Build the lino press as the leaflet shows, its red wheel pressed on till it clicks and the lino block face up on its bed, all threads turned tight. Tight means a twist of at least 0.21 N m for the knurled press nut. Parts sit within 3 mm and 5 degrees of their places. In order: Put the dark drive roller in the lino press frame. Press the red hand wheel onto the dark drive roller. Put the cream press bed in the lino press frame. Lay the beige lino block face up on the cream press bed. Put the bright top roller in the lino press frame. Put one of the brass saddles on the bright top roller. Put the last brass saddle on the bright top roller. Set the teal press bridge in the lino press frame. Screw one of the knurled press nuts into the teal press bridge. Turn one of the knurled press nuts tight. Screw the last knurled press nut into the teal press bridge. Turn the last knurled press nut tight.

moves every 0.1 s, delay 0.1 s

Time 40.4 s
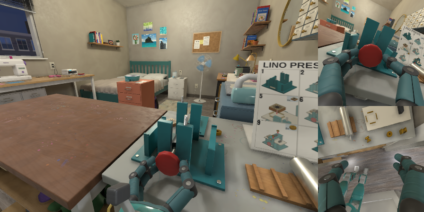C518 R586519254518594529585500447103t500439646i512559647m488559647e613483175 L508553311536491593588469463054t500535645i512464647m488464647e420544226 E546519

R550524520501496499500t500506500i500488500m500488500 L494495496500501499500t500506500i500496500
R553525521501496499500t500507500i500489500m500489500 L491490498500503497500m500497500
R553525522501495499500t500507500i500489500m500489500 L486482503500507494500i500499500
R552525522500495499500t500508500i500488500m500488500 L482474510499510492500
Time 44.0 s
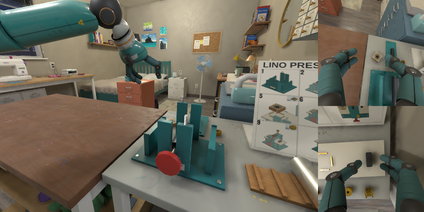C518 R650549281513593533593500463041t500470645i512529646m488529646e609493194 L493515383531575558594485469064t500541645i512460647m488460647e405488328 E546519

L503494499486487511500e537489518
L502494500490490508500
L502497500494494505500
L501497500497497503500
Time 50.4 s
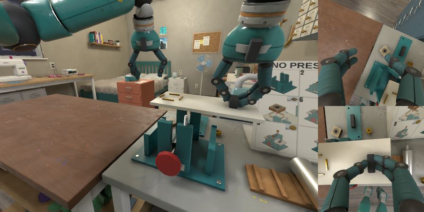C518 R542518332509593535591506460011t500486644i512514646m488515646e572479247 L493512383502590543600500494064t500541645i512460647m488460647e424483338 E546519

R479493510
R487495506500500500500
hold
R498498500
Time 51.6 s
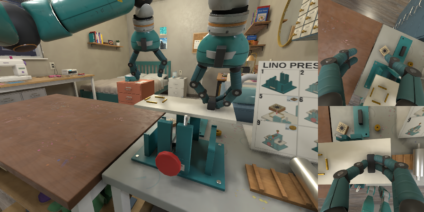C518 R535523334509593535592506461011t500486644i512514646m488515646e567480250 L493512383502590543600500494064t500541645i512460647m488460647e424483338 E546519

R499524500502500500500e500518496
R499523500503500500500
R499520500503500499500
R500516500
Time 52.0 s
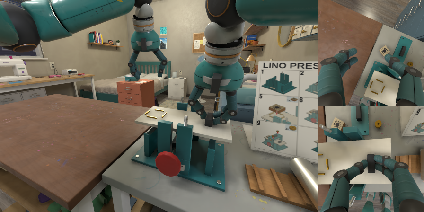C518 R535534334510592538592506461011t500486644i512514646m488515646e567487248 L493512383503590543600500494064t500541645i512460647m488460647e424483337 E546519

R499510500t500533480m500473486
R500506499501500500500
R500503500
R500502500501500501500
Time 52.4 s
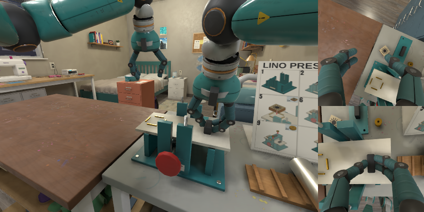C518 R535538334511591539592505461011t500486645i512514646m488514645e567490247 L493512383502590543600500494064t500541645i512460647m488460647e424483337 E546519

R499501499
R499500497
R500499497500499501500
R500500498499499501500
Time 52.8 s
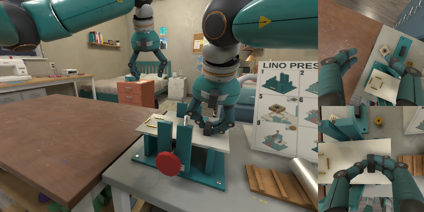C518 R535539334511591540592506461011t500486645i512514646m488514645e568491247 L493512383502590543600500494064t500541645i512460647m488460647e424483337 E546519

R500501500498500501500
R499502500496500502500
R499501500496500502500
R500501500497500502500
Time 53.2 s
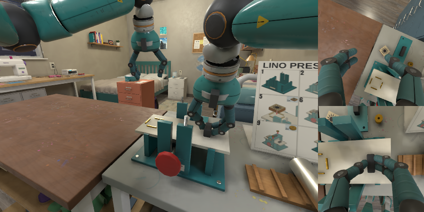C518 R535540334509593536592506461011t500486645i512514646m488514645e567490247 L493512383502590543600500494064t500541645i512460647m488460647e424483337 E546519

R500500500
hold
hold
R500500500500500500500t500518492i500486495m500486495 L502504500499502500500t500506501i500494500m500494500
R500499500t500499500i500499500m500499500 L505509501498505500500
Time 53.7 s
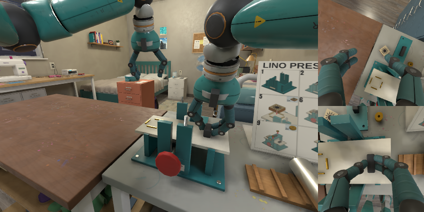C518 R535540334508594534592506461011t500486645i512514646m488514645e565490248 L493512383502590543600500494064t500541645i512460647m488460647e424483337 E546519

Rt500498500i500501500m500501500 L509517502497509501500
R500498500t500498500i500503500m500503500 L512525504495514502500t500502500
R500497500t500499500 L517532505494519502500
R501495499 L521536506493522502500
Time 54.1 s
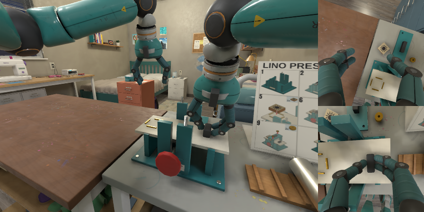C518 R535540334508594534592506461017t500482645i512516646m488516646e566490248 L498521384507593536597501477075t500547646i512454647m488455647e427487338 E546519

R504491494t500500499 L523538507492524503500
R508487488 L524538507492525504500
R514485480500500499500 L524537507493525505500
R519484472t500499500i500501500 L523536506493525505500
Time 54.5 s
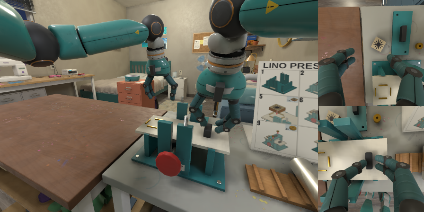C518 R537536331508594534592506461018t500482645i512517646m488517646e569489247 L507536386512597522586501448075t500547646i512454647m488454647e434492338 E546519

R525485464500500499500t500498500i500502500m500501500e536503476 L520532506494521504500
R530487459t500498501m500502501e538504470 L516527505496516503500
R532489455500500499500e538503465 L511519503498511502500
R531487455e536500463 L507510502499507502500
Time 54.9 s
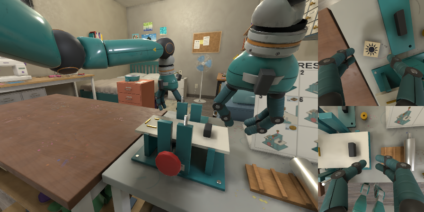C518 R549529315510593535592505461021t500480645i512519646m488518646e588489232 L516551388511599508564499423075t500547646i512454647m488454647e450496339 E546519

R531489455500499499500e533500461 L502505500
R532489455
R532488454500500498500
R531488455 L500500500
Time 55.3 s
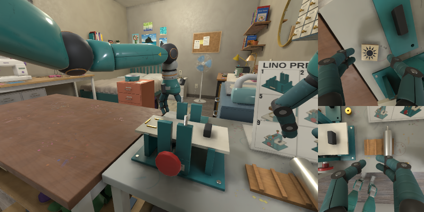C518 R561524297511592537592504462022t500480646i512519646m488519647e599489219 L517553389510599507560500420075t500547646i512454647m488454647e452496338 E546519

R531489455500500499500
R531489455
R531488455500500499500
R531488456
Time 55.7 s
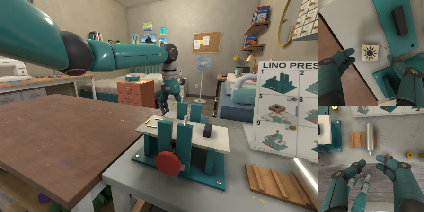C518 R575519278513592538592502462022t500480646i512519646m488519647e609486198 L517553389510599507561500420075t500547646i512454647m488454647e452497338 E546519

R531489456500500499500
R530489458500500498500e503489443
R525490464
R520493472500500499500
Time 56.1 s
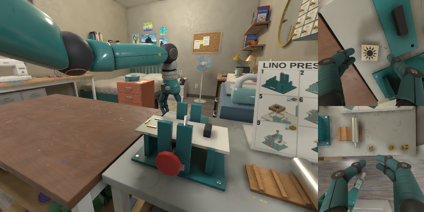C518 R590513257516591539593500462022t500480646i512519646m488519647e613480168 L517553389510599507561500420075t500547646i512454647m488454647e452497339 E546519

R514495481
R508497488
R503499495
R501500499
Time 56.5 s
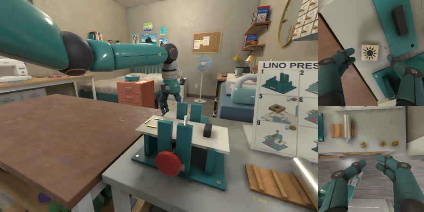C518 R595512249516591539593500462022t500480646i512519646m488519647e612477159 L517553389510599507561500420075t500547646i512454647m488454647e452496339 E546519

hold
hold
L499504500t500495500i500504500m500505500
L498510501500501500500
L497514501i500504500
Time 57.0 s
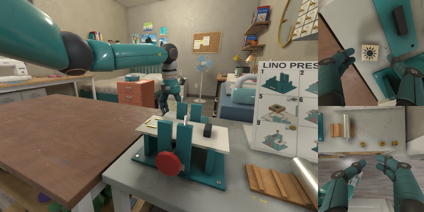C518 R595511249516591539593500462022t500480646i512519646m488519647e612477159 L517553389510599507561500420074t500546646i512455647m488455647e452497338 E546519

L498514500t500496500i500505500m500505500
L499513500t500496500i500505500m500505500
L500511500t500495500i500505500m500505500
L500509500t500495500i500505500m500505500
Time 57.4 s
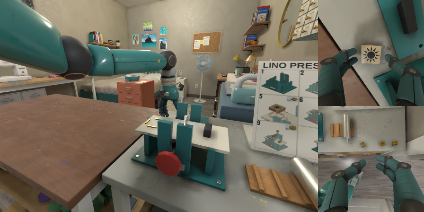C518 R595511249516591538593500462022t500480646i512519646m488519647e612477159 L516560389510599507560500420062t500540646i512461647m488462647e452499337 E546519

L500507500t500495500i500505500m500505500
Lt500495500i500505500m500505500
Lt500495500i500505500m500505500
Lt500495500i500505500m500505500
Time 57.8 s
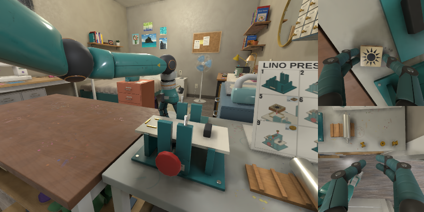C518 R595511249516591539593500462022t500480646i512519646m488519647e612477159 L516562389510599507560500420052t500535646i512465647m488466647e453500337 E546519

Lt500494500i500506500m500505500
Lt500499500i500501500m500501500
Lt500485495i500511497m500511497
Lt500471489i500522493m500522493
Lt500461482i500530489m500531489
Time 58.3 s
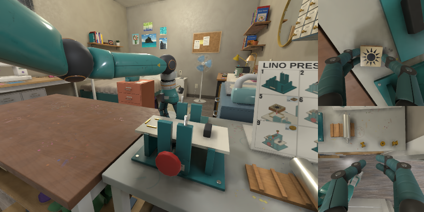C518 R595512249516591539593500462022t500480646i512519646m488519647e612477159 L516562389510599507560500420044t500531645i512469647m488469647e452500337 E546519

L500500500
Li500531489m500531489
hold
L499497500
L497493499500499499500
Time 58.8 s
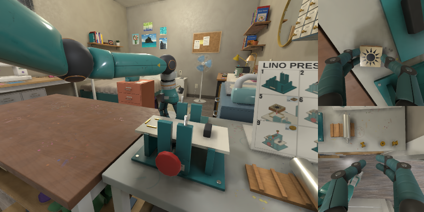C518 R595512249516591539593500462022t500480646i512519646m488519647e612477159 L516562389510599507560500420043t500530645i512470646m488470646e452500337 E546519

L492487497500497499500
L486481494500494499500e478498501
L480472490499491497500
L476468486497490497500
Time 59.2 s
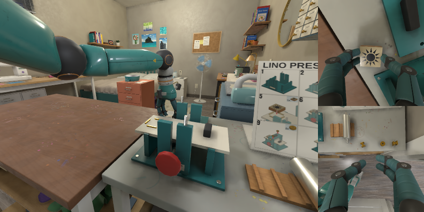C518 R595511249516591539593500462022t500480646i512519646m488519647e612477159 L512557388511599508564499423043t500530645i512470646m488470646e447499338 E546519

L476464480497489496500
L479466474496488496500
L484473466496488498500
L491480460497488500500
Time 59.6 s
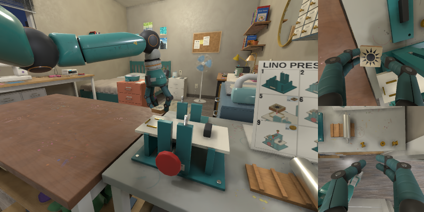C518 R595511249516591539593500462022t500480646i512519646m488519647e612477159 L503542379515599507575493435043t500530645i512470646m488470646e430494337 E546519

L495488455499488503500
L497494454500488504500e492502497
L499499458501489505500
L500502466502491504500
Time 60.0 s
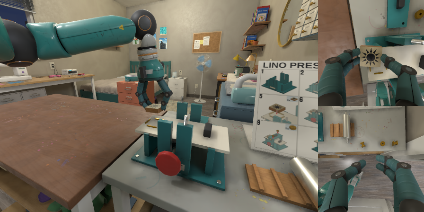C518 R595511249516591538593500462022t500480646i512519646m488519647e612477159 L500536361511599508586494450043t500530645i512470646m488470646e422492335 E546519

L500501477501494503500
L499501486500496502500
L500501493
hold
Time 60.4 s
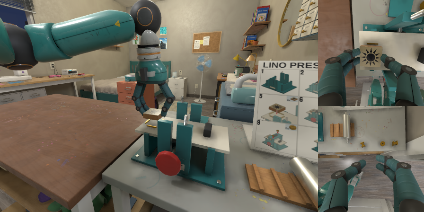C518 R595511249516591539593500462022t500480646i512519646m488519647e612477159 L499536350506599511591499459043t500530645i512470646m488470646e423493335 E546519

hold
hold
L502503501498500500500
L503506502495500500500
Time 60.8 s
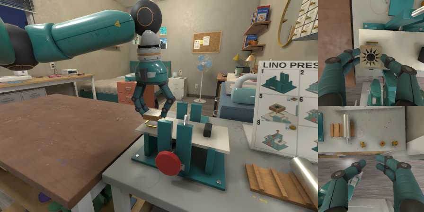C518 R595511249516591539593500462022t500480646i512519646m488519647e612477159 L499536349506599511591499459043t500530645i512470646m488470646e423493335 E546519

L503508502494500500500
L502507501495500499500
L501505501
L500504500499500500500
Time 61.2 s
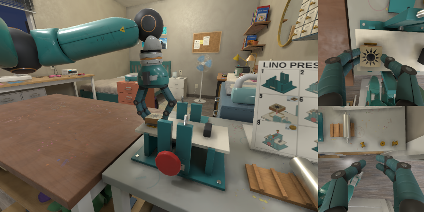C518 R595511249516591538593500462022t500480646i512519646m488519647e612477159 L500540350506600503591496459043t500530645i512470646m488470646e425495335 E546519

L500502501
L500501502
L500501501503500501500
L500502500505500502500
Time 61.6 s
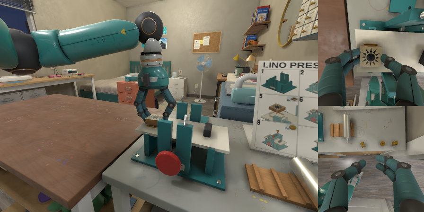C518 R595511249516591539593500462022t500480646i512519646m488519647e612477159 L500541350506600503591496459043t500530645i512470646m488470646e425496335 E546519

L501503499506500502500
L501503498506500502500
L500501498504500501500
L500501499
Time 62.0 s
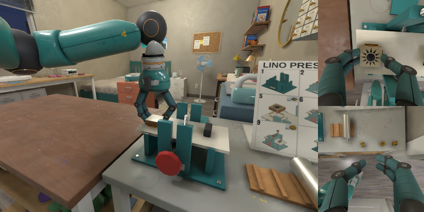C518 R595511249516591539593500462022t500480646i512519646m488519647e612477159 L501541350503599512591503459043t500530645i512470646m488470646e426496335 E546519

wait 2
Lt500480494i500516496m500517496
L500500500t500499500i500501500m500501500
Lt500501500i500499500m500499500
L500499500t500502500i500497500m500497500
L500497500500500500500t500503500i500497500m500496500
L502495499t500508500i500492500m500492500
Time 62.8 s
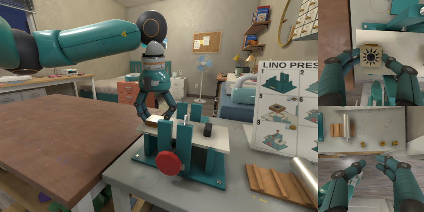C518 R595511249516591538593500462022t500480646i512519646m488519647e612477159 L501541350503599512591503459048t500533645i512467647m488468647e426496335 E546519

L507489496500501499500t500510500i500492500m500492500
L513483491501502497500t500507500m500494500e508491504
L522479486502503496500i500497500e514487506
L530479482502503495500e522491507
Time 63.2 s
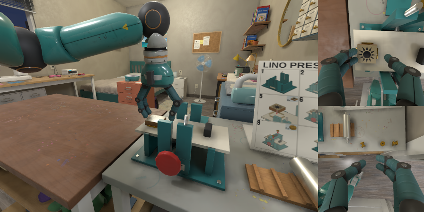C518 R595511249516591539593499462022t500480646i512519646m488519647e612477159 L505536347506599514590501457065t500541645i512460647m488460647e430492337 E546519

L538484477502503495500e530493508
L543490475503502495500e537498506
L547495474504501495500
L548501473504500495500e547505500
